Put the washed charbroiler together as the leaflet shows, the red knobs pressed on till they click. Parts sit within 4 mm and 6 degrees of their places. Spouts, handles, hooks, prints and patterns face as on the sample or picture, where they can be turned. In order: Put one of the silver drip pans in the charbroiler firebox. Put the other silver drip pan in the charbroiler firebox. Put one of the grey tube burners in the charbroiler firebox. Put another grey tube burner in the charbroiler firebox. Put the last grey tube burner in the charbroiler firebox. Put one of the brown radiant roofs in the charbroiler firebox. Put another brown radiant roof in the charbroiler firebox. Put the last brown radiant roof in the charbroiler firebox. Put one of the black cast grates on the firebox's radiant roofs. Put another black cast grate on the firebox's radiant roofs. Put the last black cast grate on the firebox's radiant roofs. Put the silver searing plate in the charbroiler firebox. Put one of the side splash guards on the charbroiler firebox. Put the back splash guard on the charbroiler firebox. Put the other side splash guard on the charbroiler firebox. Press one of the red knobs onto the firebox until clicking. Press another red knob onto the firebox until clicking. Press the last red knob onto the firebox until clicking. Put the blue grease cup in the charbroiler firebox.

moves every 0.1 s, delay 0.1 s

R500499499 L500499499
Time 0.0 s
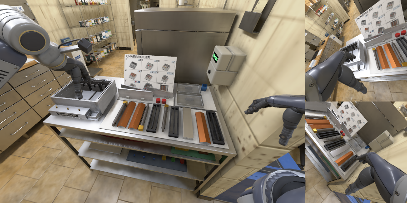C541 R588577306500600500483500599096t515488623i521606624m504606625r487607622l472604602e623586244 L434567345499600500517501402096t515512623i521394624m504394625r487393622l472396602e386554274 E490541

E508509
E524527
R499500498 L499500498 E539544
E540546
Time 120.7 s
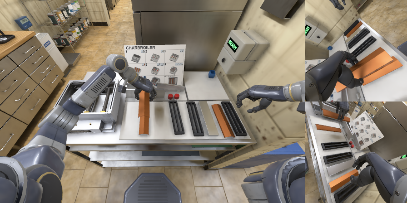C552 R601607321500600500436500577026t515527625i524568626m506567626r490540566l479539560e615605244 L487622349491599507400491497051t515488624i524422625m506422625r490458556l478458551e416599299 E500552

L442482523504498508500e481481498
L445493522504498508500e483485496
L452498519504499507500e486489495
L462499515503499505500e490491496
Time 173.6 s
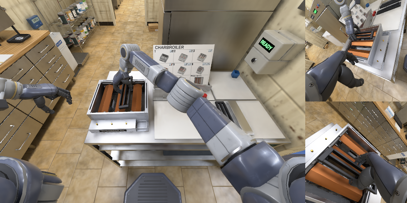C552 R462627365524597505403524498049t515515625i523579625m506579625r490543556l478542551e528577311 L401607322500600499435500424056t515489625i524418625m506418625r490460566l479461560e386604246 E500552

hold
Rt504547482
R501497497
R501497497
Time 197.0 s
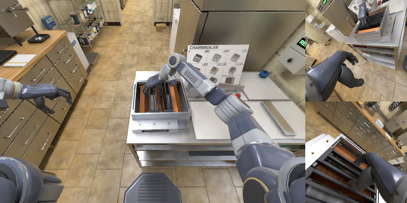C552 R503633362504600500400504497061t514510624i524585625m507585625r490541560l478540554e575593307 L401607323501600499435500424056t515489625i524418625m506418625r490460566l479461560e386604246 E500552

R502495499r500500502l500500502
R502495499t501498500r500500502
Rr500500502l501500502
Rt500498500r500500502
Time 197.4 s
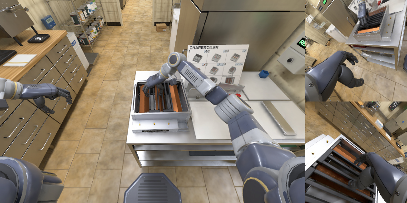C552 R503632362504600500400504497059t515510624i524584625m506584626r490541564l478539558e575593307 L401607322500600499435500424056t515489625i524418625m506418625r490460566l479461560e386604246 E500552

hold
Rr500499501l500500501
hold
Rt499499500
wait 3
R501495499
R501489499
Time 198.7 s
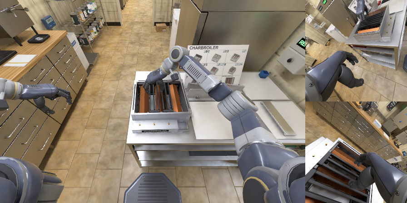C552 R505624362505600500400505501059t515510624i524584625m506584626r490540566l478539559e577589308 L400607322501600499435500424056t515489625i524418625m506418625r490460566l479461560e386604246 E500552

R536498494500522501500
R545500493500527500500
R549500492500529500500e538511470
R549499492500530501500
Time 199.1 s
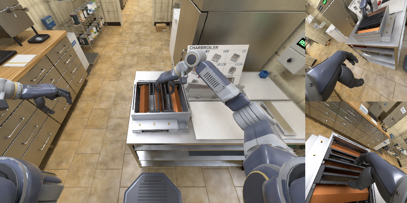C552 R521623360504600499407504536059t515510624i524584625m506584626r490540566l478539559e590594300 L400607322501600499435500424056t515489625i524418625m506418625r490460566l479461560e386604246 E500552

R549499493500531501500
R549500493500531500500
R549500493500530500500
R549500492500530500500e517507470
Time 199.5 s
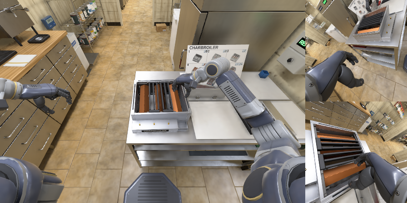C552 R542623357502600498433503574059t515510624i524584625m506584626r490540566l478539559e603600285 L400607323501600499435500424056t515489625i524418625m506418625r490460566l479461560e386604247 E500552

R549500492500530500500e515505472
R549500492500530500500e511506475
R549500493500530500500e508507477
R549499493500530500500e505505480
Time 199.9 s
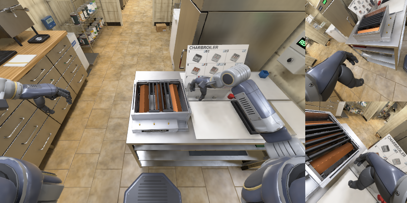C552 R564623354500600498474502596059t515510624i524584625m506584626r490540566l478539559e610603272 L400607323500600499435500424056t515489625i524418625m506418625r490460566l479461560e386604247 E500552

R549499492500530500500e504504483
R548500492500531500500e503504486
R548500492500531500500e502502489
R549500493500530499500e502500492
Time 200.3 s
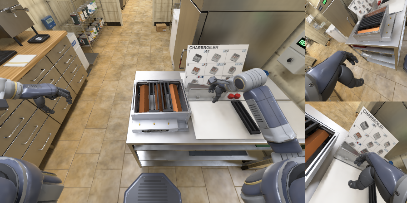C552 R585623351499600499520502598059t515510624i524584625m506584626r490540566l478539559e612606263 L400607323500600499435500424056t515489625i524418625m506418625r490460566l479461560e386604247 E500552

R549500493500530499500e502500495
R549500492500530499500e502499497
R548500492500530499500e502497500
R548503493500530499500e501497502
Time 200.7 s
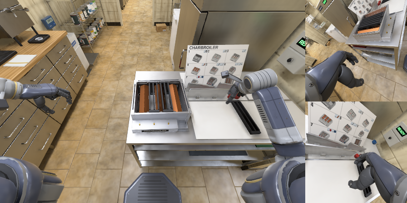C552 R607623348499600499562501578059t515510624i524584625m506584626r490540566l478539559e612606260 L400607323500600499435500424056t515489625i524418625m506418625r490460566l479461560e386604247 E500552

R548512493500530500500e499501502
R548523493500530500500e497504501
R548534493500530499500e495506502
R546540493500529498500e493507504
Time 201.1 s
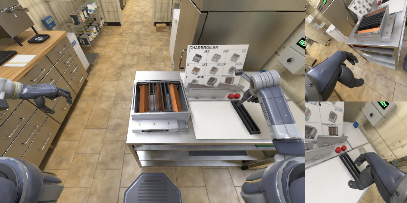C552 R628631345498600500591501542059t515510624i524584625m506584626r490540566l478539559e612606260 L400607323500600499435500424056t515489625i524418625m506418625r490460566l479461560e386604247 E500552

R539540494500525499500e493506507
R530533495501519499500e495504508
R518521497501512499500
R509510497500506500500
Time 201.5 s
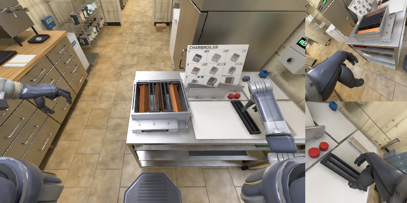C552 R644646343500600500600500509059t515510624i524584625m506584626r490540566l478539560e609609262 L400607323500600499435500424056t515489625i524418625m506418625r490460566l479461560e385604247 E500552

R503503498500502500500
hold
R499500500
hold
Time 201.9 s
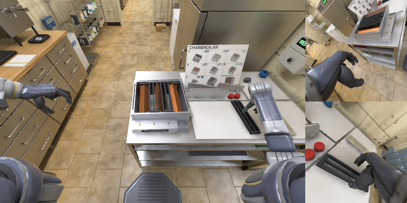C552 R646648343500600500600500506059t515510624i524584625m506584626r490540566l478539560e609609263 L400607323500600499435500424056t515489625i524418625m506418625r490460566l479461560e385604247 E500552

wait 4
R499499499
hold
hold
hold
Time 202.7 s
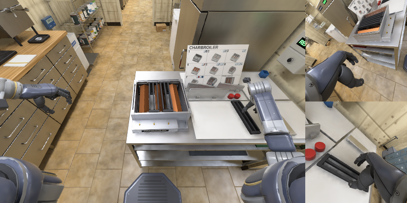C552 R645648343500600500600500506059t515510624i524584625m506584626r490540566l478539560e609609263 L400607323500600499435500424056t515489625i524418625m506418625r490460566l479461560e385604247 E500552

R500503499t500498500i500502500m500502500
R500507500
R500511500
R500513500
R501515499
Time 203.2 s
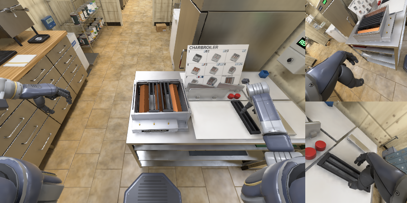C552 R645651343500600500600500506062t515508624i524585625m507585625r490540566l478539560e608610263 L400607323500600499435500424056t515489625i524418625m506418625r490460566l479461560e385604247 E500552

R501516499
R500514499
R500510499
R500505499
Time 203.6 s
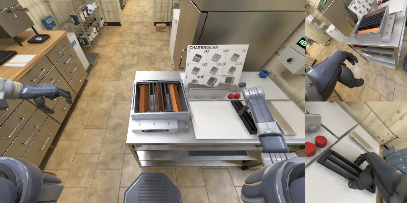C552 R645658343500600500600500506062t515508624i524585625m507585625r490540566l478539560e606612263 L400607323500600499435500424056t515489625i524418625m506418625r490460566l479461560e385604247 E500552

hold
hold
hold
Rt500505500i500495500m500495500
hold
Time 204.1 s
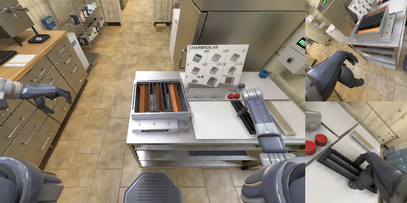C552 R645659343500600500600500506062t515508624i524585625m507585625r490540566l478539560e606612263 L400607323500600499435500424056t515489625i524418625m506418625r490460566l479461560e385604247 E500552

Rt500505500i500495500m500495500
Rt500504500i500500501m500499500
Rt500501500i500499500
R499499499t501518498i499491499m500491498r500500499l500500499
Rt503535491i499481497m499482495r500500497l501500497
Rt504546484i498475495m499476492
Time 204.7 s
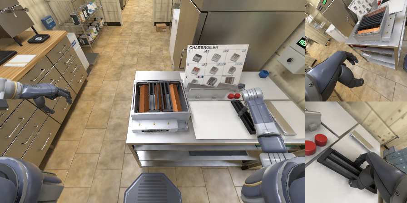C552 R645659343500600500600500506052t515514625i524581625m507581626r490540566l478539559e606612263 L400607323500600499435500424056t515489625i524418625m506418625r490460566l479461560e385604247 E500552

Rr500500497l501501497
Rt505546483i498473494m499474492r500500497
Rl500500498
Rr500500497l500500498
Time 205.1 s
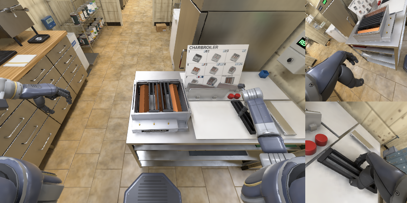C552 R645659343500600500600500506049t515516624i524580625m506581625r490540562l479540556e606612263 L400607323500600499435500424056t515489625i524418625m506418625r490460566l479461560e385604247 E500552

hold
R499497499500499499500r500501497l500501498
R496495500500498500500
R487485501500493500500e504497497
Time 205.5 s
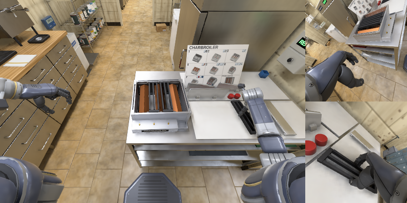C552 R645659343500600500600500506049t515516625i524580625m506580625r490540559l479540553e606612263 L400607323500600499435500424056t515489625i524418625m506418625r490460566l479461560e385604247 E500552

R476470502500487500500t504546482r500501499l500501498
R465455503500480501500
R453441505499474502500
R447436506498471502500r499501499e512484504
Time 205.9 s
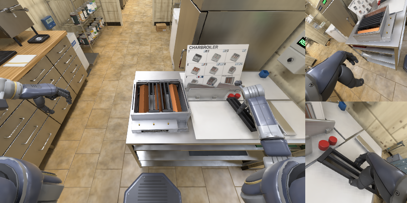C552 R635649344499600499597502525049t516516625i524580625m506580625r490541557l478542551e607612259 L400606322500600499435499424056t515489625i524418625m506418625r490460566l479461560e385604246 E500552

R446437506498470502500e513479510
R445446506498470502500e510480514
R445457507498469502500e506483517
R444471507498469502500e503488517
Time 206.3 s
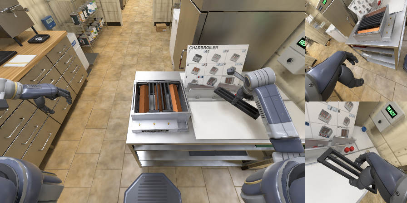C552 R612625347497600495577505564049t516515625i524580625m506580625r490542556l478542551e612605263 L400607323500600499435500424056t515489625i524418625m506418625r490460566l479461560e385604246 E500552

R445484506498470502500e499492516
R445493506498470502500e496495516
R445496506498469501500e494496518
R444497506498469501500e493495521
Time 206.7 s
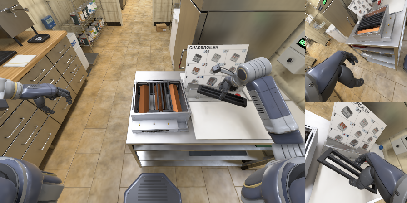C552 R588618350498600491539509591049t515516625i524580625m506580625r490542556l478542551e612601269 L400607323500600499435500424056t515489625i524418625m506418625r490460566l479461560e385604246 E500552

R444497506498470501500e491493523
R445497506497470500500e490492525
R445497505498470500500e486491528
R445497505498470500500e484491529
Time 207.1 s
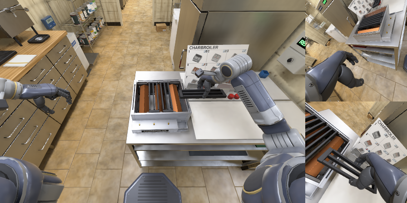C552 R564618353504599487494514599049t516516625i524580625m506580625r490542556l478542551e608599279 L400607323500600499435500424056t515489625i524418625m506418625r490460566l479461560e385604246 E500552

R445496505498470499500e481489530
R445497505498470499500e477488531
R445497505498470499500e474488531
R445497505499470499500e470488530
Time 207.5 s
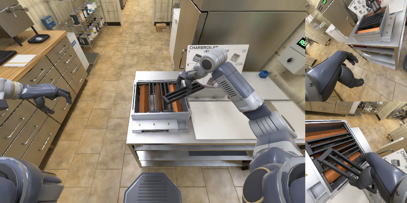C552 R540618356512598486450518585049t515516625i524580625m506580625r490542556l478542551e599594292 L400607322500600499435500424056t515489625i524418625m506418625r490460566l479461560e386604246 E500552

R446496505499471499500e467486529
R446497504499471499500e463485528
R446497503500470498500e458485526
R446498504500470498500e453485523
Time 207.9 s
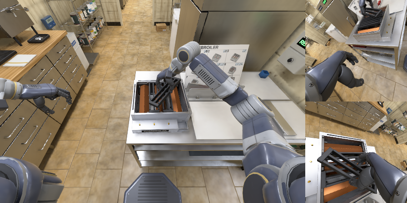C552 R516618358519598491418521554049t515516625i524580625m506580625r490542556l478542551e585588305 L400607322500600499435500424056t515489625i524418625m506418625r490460566l479461560e386604246 E500552

R447500504500470498500e450484519
R452507503500473499500e452488513
R461515502501478499500e458495507
R474517500501484499500e470499502
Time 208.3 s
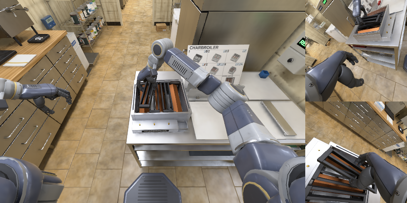C552 R493620361524597500404524513049t515516625i524580625m506580625r490542556l478542551e564583313 L400607322500600499435500424056t515489625i524418625m506418625r490460566l479461560e386604246 E500552

R487512499501491500500e482500501
R497504499
R501499499
R501497499500500500500
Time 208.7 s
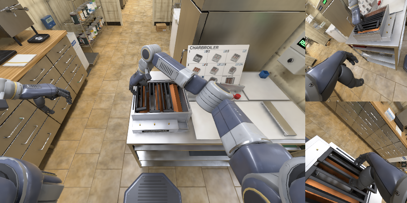C552 R485627362525597504403525498049t515516625i524580625m506580625r490542556l478542551e556583314 L401607322500600499435500424056t515489625i524418625m506418625r490460566l479461560e386604246 E500552

hold
hold
R501496498
hold
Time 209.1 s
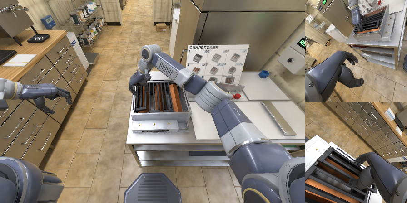C552 R485627362525597504403525498049t515516625i524580625m506580625r490542556l478542551e555583314 L401607322501600499435500424056t515489625i524418625m506418625r490460566l479461560e386604246 E500552

hold
hold
hold
hold
R501496498
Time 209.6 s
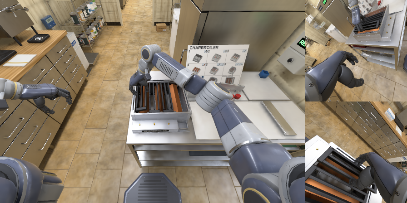C552 R485627362525597504403525498049t515516625i524580625m506580625r490542556l478542551e555583314 L401607322500600499435500424056t515489625i524418625m506418625r490460566l479461560e386604246 E500552

R502496497
hold
hold
hold
R501497499501500500500
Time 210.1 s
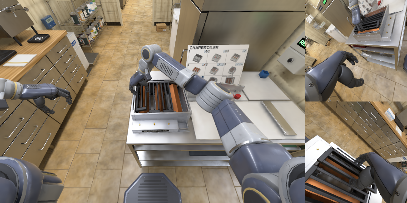C552 R485627362525597504403525498049t515516625i524580625m506580625r490542556l478542551e555583314 L401607322500600499435500424056t515489625i524418625m506418625r490460566l479461560e386604246 E500552

R502497499502500500500
hold
R502497498502500500500
R501499498
